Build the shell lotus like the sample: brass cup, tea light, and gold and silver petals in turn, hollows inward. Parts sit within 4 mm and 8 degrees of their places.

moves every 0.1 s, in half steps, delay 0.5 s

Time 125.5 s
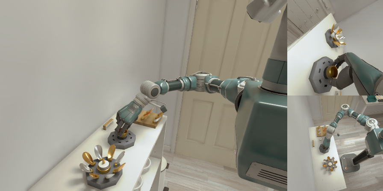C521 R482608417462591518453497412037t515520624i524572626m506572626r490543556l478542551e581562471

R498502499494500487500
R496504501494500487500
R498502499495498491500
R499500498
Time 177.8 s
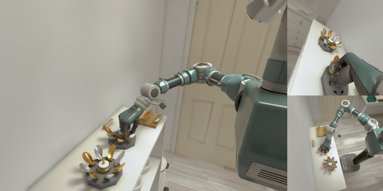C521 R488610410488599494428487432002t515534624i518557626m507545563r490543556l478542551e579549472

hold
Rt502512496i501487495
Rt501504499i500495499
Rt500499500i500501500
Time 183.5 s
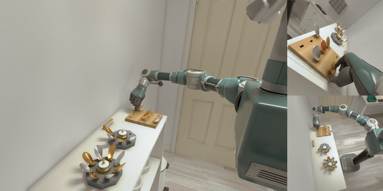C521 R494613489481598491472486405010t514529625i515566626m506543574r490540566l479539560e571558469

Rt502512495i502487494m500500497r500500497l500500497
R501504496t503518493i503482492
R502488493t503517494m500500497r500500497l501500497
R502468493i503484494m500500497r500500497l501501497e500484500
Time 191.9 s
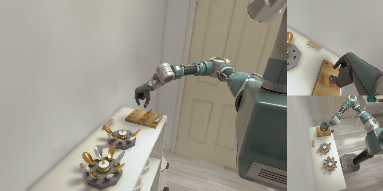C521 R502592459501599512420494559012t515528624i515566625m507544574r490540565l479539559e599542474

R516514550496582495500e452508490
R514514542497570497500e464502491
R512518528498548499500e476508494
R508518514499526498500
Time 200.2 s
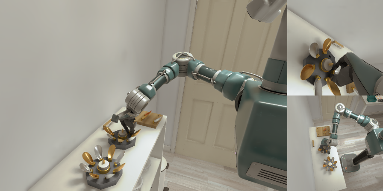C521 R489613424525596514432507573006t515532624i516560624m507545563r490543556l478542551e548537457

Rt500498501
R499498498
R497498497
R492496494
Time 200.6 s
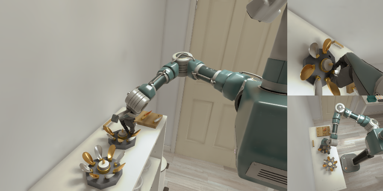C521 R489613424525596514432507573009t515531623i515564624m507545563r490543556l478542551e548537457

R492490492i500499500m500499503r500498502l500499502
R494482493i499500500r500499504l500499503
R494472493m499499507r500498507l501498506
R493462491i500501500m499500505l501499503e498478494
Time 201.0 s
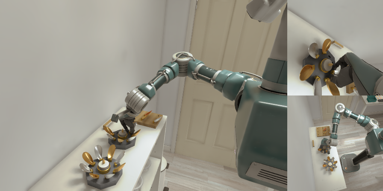C521 R489612424525596514432507573011t516529624i515564625m507545563r490543556l478542551e548537457

R498450501501508502500m500500504r500499503l501498504e505468496
R506438521501524504500m500501503r500500502l501499503
R518442551500546506500m500500502r500500502
R535458584500568508500m500500502r500500502l500500502
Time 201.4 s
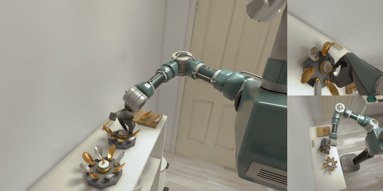C521 R487610423525596514432507573011t516529624i515565625m507544566r490542558l478541553e547536456

R543480602501580510500m500500502r500500502e545496529
R544496606503584510500e539488520
R540506599505580509500m500500502e529494515
R535514588506574507500
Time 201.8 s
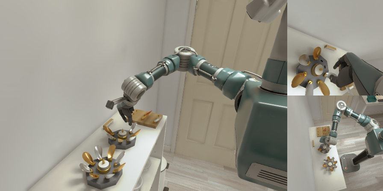C521 R487599426525596512442505581011t516529624i515566625m506544571r490541563l479539558e548530455

R527520567505558505500
R519526540505536503500
R511520518504518501500
hold
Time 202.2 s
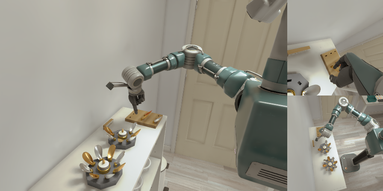C521 R496595448520598498497503600011t516529624i515566625m506544573r490541566l478539560e558528461

hold
hold
hold
R504514499
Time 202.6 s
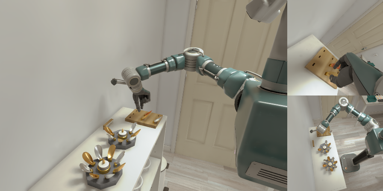C521 R500600461515599494534500594011t516529624i515566625m507544574r490541566l478539560e562531464

R508530498
R509542495
R509546493
R509540493
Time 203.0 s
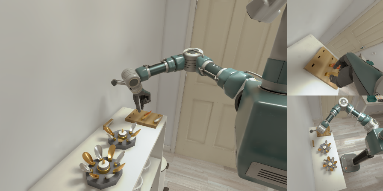C521 R501600461515599495535500594011t516529624i515566625m507544574r490541566l478539560e561532464

R507530494
R505516496e500502500
hold
hold
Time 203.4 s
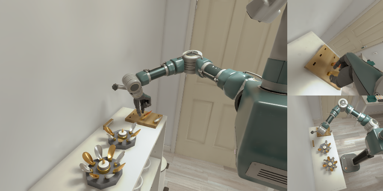C521 R502608461515599495535500594011t516529624i515566625m507544574r490541566l478539560e561535464

hold
R499500496t499504500i500496500
hold
Ri500495500
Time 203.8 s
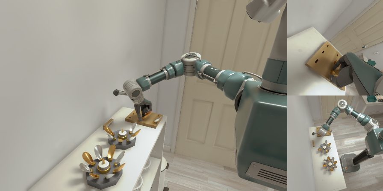C521 R503613461515599495535500594011t516529624i515566625m507544574r490541566l478539560e561538465

Rt500503500i500495500
Rt500503500i500495500
Rt500501500i500497499
Rt501507498i501492497m500500498r500500499l500500499
R501496498t501514495i502487494m500500497r500500497l501500497
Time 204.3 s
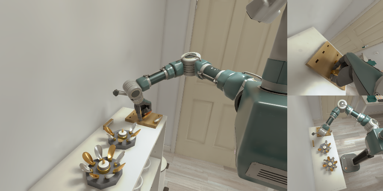C521 R503613461515599495535500594006t515532624i515562625m507544574r490541566l478539560e561537464

R501482498t502517494i503486494
R501462498t502517494i503486495m500500497r500500497
R501438498m500500497r500500497l501501497
R500422494500496500500t502515495m500500497
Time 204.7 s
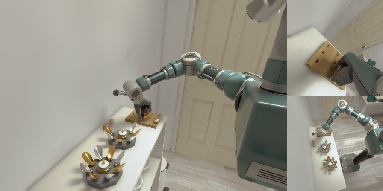C521 R503613461515599495535500594004t515532624i516560626m507544574r490541566l478539560e561537464

R490422480500476500500m500500497r500500497
R482434465498454499500m500500497r500501497l500500498e507462494
R475454453498436494500e505468495
R471474446498422494500m500500497r500501497l500500498e503478495
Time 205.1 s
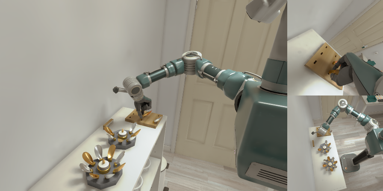C521 R503608461515599495535500594001t515535623i517558625m507544571r490541562l479539557e561536465

R470488442498416494500e506486498
R470490442500416494500e506490500
R470494442500416494500t503515495m500501498r499501499l500501499e507496502
R470500442501416496500e509498504
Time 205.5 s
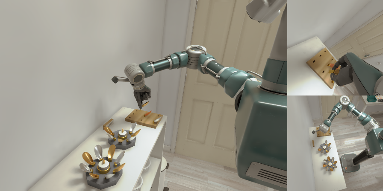C521 R500593457517599498512500599002t515535623i518558625m507544567r490541559l479540554e564529464

R472506443503414495500e512504507
R474510443503414497500e512508507
R473512441503416497500e510510508
R474518445503420497500e506514507
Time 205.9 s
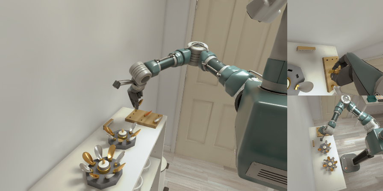C521 R494590447520598508459501591002t515535623i518558625m507544564r490542557l479540552e564525463

R481544460504440499500
R489570476502464499500
R497570488500484500500
R501550496
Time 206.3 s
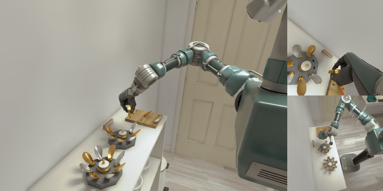C521 R487592434513596523409503541002t516535624i518558625m507545563r490542556l478541551e566524464

R503526497
hold
hold
Rt504515495i501486495l500501499
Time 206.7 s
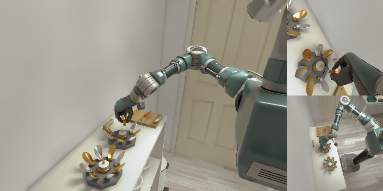C521 R483600427505595529400504505002t516535624i518558625m507545563r490542556l478541551e565529465

hold
R501502498502504501500
R503506497506506500500
R501508498506506500500
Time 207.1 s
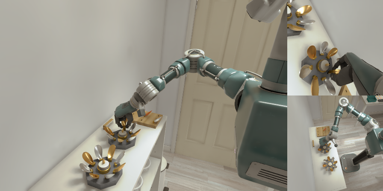C521 R483607427504596529400504503002t516535624i518558625m507545563r490542556l478541551e564533465

R500506500t500514495
R500504500500500500500
R501504502e499498498
R502506499
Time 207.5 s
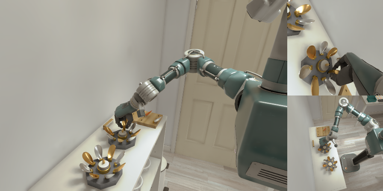C521 R483607427504595530400503504002t518535624i517558625m507545563r490543556l478542551e564533465

R501506496
R501506496
hold
hold
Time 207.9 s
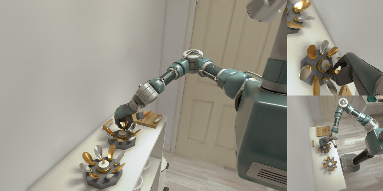C521 R483609427505595532400503507002t518535624i517559625m507545563r490543556l478542551e562534465

hold
R501504496
R501510496
R501510498
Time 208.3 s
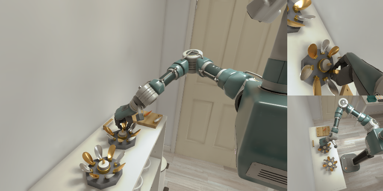C521 R482610427505595532400503506002t517535623i517558625m507545563r490543556l478542551e562534464

R501506498
hold
hold
hold
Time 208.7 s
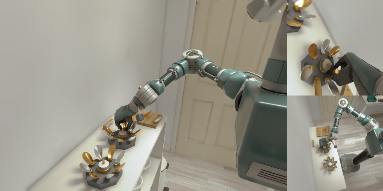C521 R482611427505595532400503506002t517535623i517558625m507545563r490543556l478542551e562534464

Rt501507498i501492497
Rt501500500i500499500
Rt500499500i500501500
Rt500499500i500502500
Rt500499500i500502500
Rt500498500i500503500
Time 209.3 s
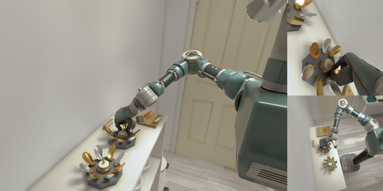C521 R483613427505595532400503506002t517535623i517558625m507545563r490543556l478542551e561535465

Rt500497500i500504500
hold
hold
Rt500498500
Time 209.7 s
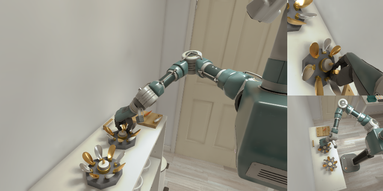C521 R483613427505595532400503506005t517533624i517560625m507545563r490543556l478542551e561535465

Ri499500500
Rt500498500i500499500
R501498496
R499498496t500497500
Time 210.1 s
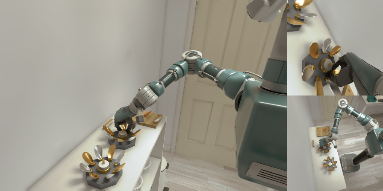C521 R482613427505595532400503506008t517531624i517564625m507545563r490543556l478542551e561535464

R498498494
R497496490
R499490488t500499500
R499482488t500501500i500501500m500499502r500499502l500499501
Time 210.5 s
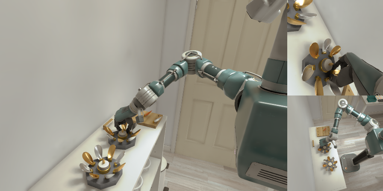C521 R482613427505595532400503506009t517531623i516564625m507545563r490543556l478542551e561535464

R498472486t499501501i499502500m500499506r500500504l500499503
R500460485t499500501m500498507r500499503l501498506
R508448492500512500500i499501500m500499507r500499506l501499504e505468496
R520438505498532501500m500498504
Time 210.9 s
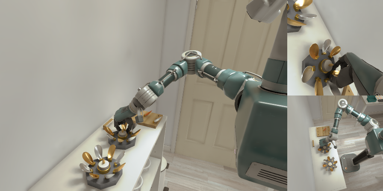C521 R482612427505595532400503506011t516528623i517563625m507545563r490543556l478542551e561535464

R534444524496554501500m500500503r500500503l500500502
R549464543495572504500m500500502r500500502
R556480553495584504500r500500502e516492506
R557488557495588504500m499501502l500500502e517496508
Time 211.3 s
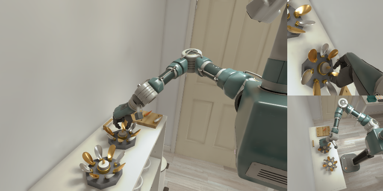C521 R481607424505595532400503506011t516529624i516565625m507544568r490542559l478541554e560532463

R557492557495590505500e517500508
R559498554498590507500r500499501e517506510
R560504554500588506500l501499501e520512511
R560510552500588506500e520514511
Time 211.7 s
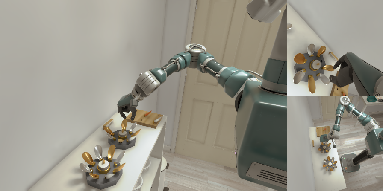C521 R487596428512596527406502535011t516528624i516565625m507543572r490541563l478540557e563527463

R557514551502586506500e519500507
R554516545504580505500e518496505
R543518534503564503500
R531522521502540501500
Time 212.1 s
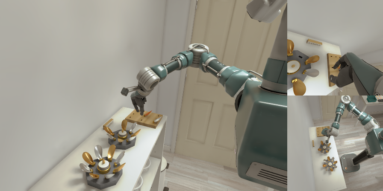C521 R501594441520598509454502589011t516528624i516565625m506544574r490541565l478540559e567527465

R517520510502520501500
hold
R503502497500502500500
hold
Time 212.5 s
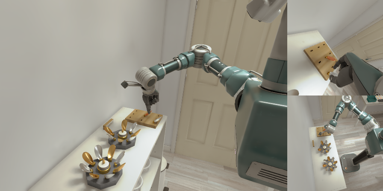C521 R513597452517599497515501599011t516528624i516565625m506544574r490540566l479539559e571528467

hold
R503512495
R505528495
R507542494
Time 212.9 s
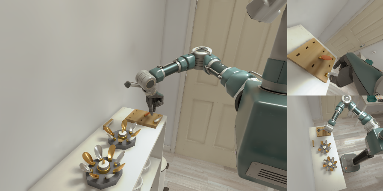C521 R517601456514599495535500594011t516528624i516565625m506544574r490540566l479539559e573530468

R509546495
R509540495
R507530494
R503516495
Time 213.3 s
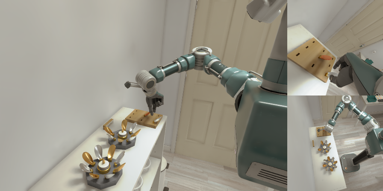C521 R517601456515599495535500594011t516528624i516565625m506544574r490540566l479539559e573531468

hold
hold
hold
Rt500505500i500496500
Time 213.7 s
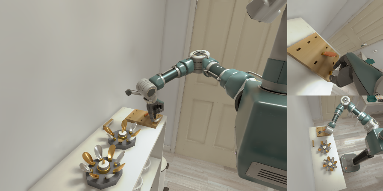C521 R519610455515599494535500594011t516528624i516565625m506544574r490540566l479539559e572535469

R503500497
Ri500496500
R501500496t499504500i500495500
Rt499500500i500497500
Rt500505498i500495498m500500499
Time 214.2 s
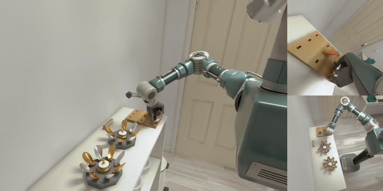C521 R519613455515599494535500594011t516528624i516565625m506544574r490540566l479539559e572536469

Rt501510497i501491497m500500497r500500497l501500497
R501496498t502513496i502490496
R501480498m500500497r500500497
R501460498t502513496i502490496m500500497r500500497l501500497e510476499
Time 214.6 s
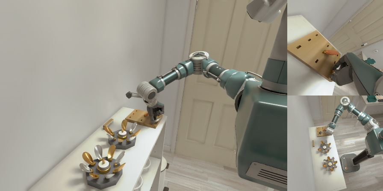C521 R519613455515599494535500594005t515532625i516562626m506544574r490540566l479539559e572536469

R501436498t501513496m500500497
R498418494500496500500i501489496m500500497r500500497
R486420485499474498500m500500497r500500497l500500498
R470436475499448498500m500500497l500500498
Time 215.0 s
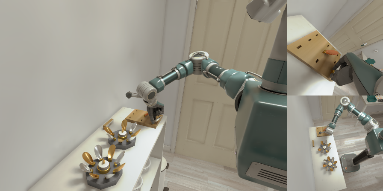C521 R519613455515599494535500594002t515534624i516559625m506544572r490540563l479539557e572536469

R457460466499428496500t502514495i502487496m500500497r500501497l500501498e496474493
R452478461499416496500m500500497e498480494
R452484459501412496500t502515495i502486495m500500497l500501499e504490499
R454488461501412496500m500501498r500501499l500501499e508494500
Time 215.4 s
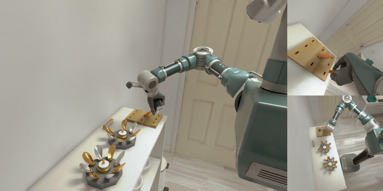C521 R519598454515599495532500595002t515535624i516559624m506544568r490539560l479539554e574530469

R452490461501412498500i503485494e513496503
R452492459501412498500r500501499l500501499e516502506
R453496459501412498500e517510508
R454500461501412498500e519512509
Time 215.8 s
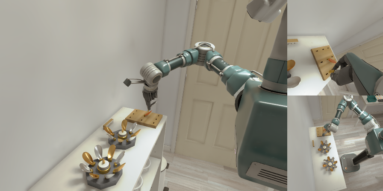C521 R509591448518598504477501597001t516535624i516559625m506544565r490540557l479540552e574524467

R455506463502412499500r499502499e519512509
R455508463502412499500
R456512462502412499500
R455514463502412501500
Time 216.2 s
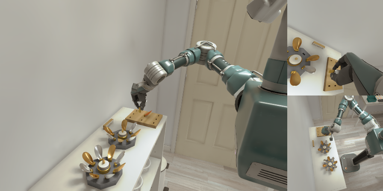C521 R500589441516598515427501569002t516535624i516559625m506545563r490541557l478541551e575523467

R457514464502414501500
R460514467502420501500e481512497
R468538474502436501500e474520497
R478566481501456502500e473536499
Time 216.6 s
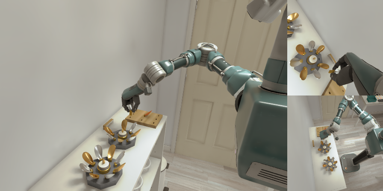C521 R488590433503597525400503501002t516535624i517558625m506545563r490543556l478542551e577525468

R489570491501476502500
R499554496
R503530495
R503510495t503516495
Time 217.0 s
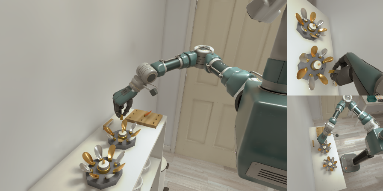C521 R478593426487596525417504444002t516535624i517558625m506545563r490543556l478542551e574528468

hold
hold
R501504498505500496500
R501508498509500495500
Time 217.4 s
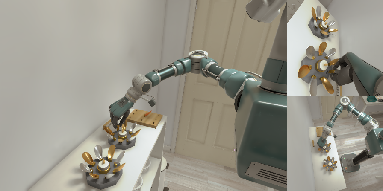C521 R476606425483596524427504432002t516535624i517558625m506545563r490543556l478542551e570535468

R497508497508500498500
R498506499
R499506498
R499504498
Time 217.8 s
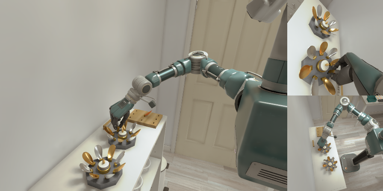C521 R476607424483596524427504432002t517535624i517559625m506545563r490543556l478542551e570535468

R499506498
R501506496
R503504495
hold
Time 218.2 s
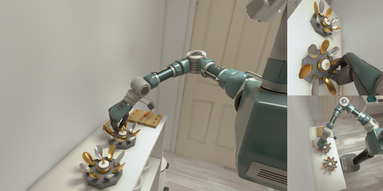C521 R475609425485595528427508432002t517535624i517559625m506545563r490543556l478542551e567535467

hold
hold
R501504498
R501508498
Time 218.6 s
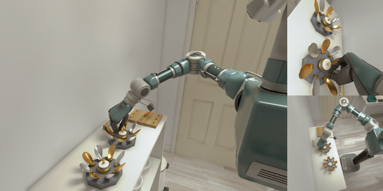C521 R475610425485595528427508432002t517535624i517559625m506545563r490543556l478542551e567536467

R501508496
R501506496
hold
hold
